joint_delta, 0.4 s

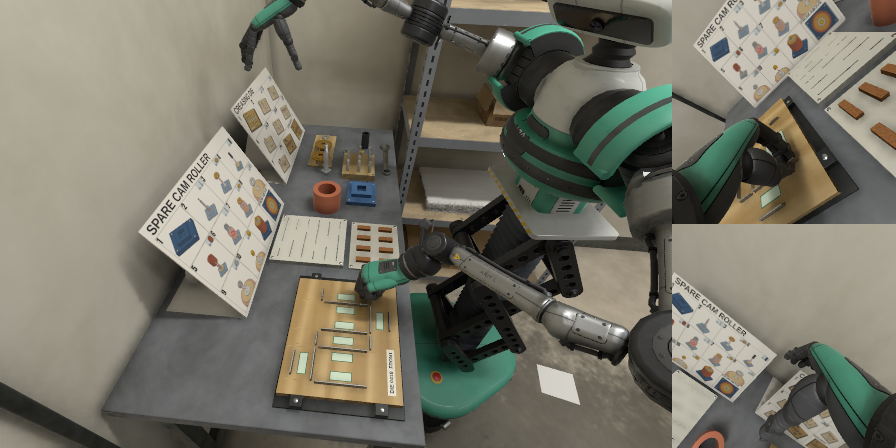R joints 106 24 -77 55 -107 82 -150, 655 -159 432, -3 1 -100, 100 0 -3, 96, tips 15 -12 123, 21 106 124, 4 106 125, -13 107 122, -28 104 102. L joints 45 67 -79 125 15 -57 70, 409 199 38, 8 4 -100, -99 13 -7, 0, tips 16 -38 125, 24 -54 126, 7 -53 126, -10 -43 56, -22 -42 51. Torso joints 364. Base. Camera 506 624 657, -1 -73 -68, -100 -1 3

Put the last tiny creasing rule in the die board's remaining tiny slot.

L505503503505516497493511t500506500i500493500m500493500r500500503l501502502 B500500500
